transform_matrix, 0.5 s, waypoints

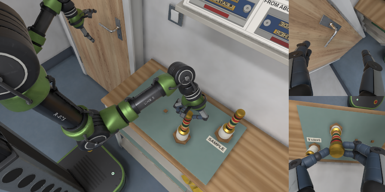R 482 -405 1037, 0 2 -100, -19 98 2, 27, tips 0 -23 127, 12 20 130, -12 20 130. L 530 258 1117, 64 10 -76, -61 -53 -59, 126, tips 0 75 145, 12 -74 147, -12 -74 147. Base. Camera 80 -552 1775, 39 39 -83, 68 -73 -2
right matrix: -0.982 -0.187 0.000 0.482 -0.187 0.982 0.018 -0.405 -0.003 0.018 -1.000 1.037; gripper: 0.027; thumb: 0.000 -0.023 0.127; index: 0.012 0.020 0.130; middle: -0.012 0.020 0.130
left matrix: 0.461 -0.611 0.644 0.530 -0.842 -0.530 0.100 0.258 0.281 -0.588 -0.758 1.117; gripper: 0.126; thumb: 0.000 0.075 0.145; index: 0.012 -0.074 0.147; middle: -0.012 -0.074 0.147
base: 0.000 0.000 0.000

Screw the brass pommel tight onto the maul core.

right matrix: -0.897 0.443 0.002 0.482 0.443 0.897 0.001 -0.407 -0.001 0.001 -1.000 1.038; gripper: 0.012; thumb: 0.000 -0.023 0.126; index: 0.012 0.019 0.130; middle: -0.012 0.019 0.130
left matrix: 0.463 -0.611 0.642 0.530 -0.840 -0.534 0.098 0.258 0.283 -0.584 -0.761 1.117
base: 0.001 0.000 -0.001
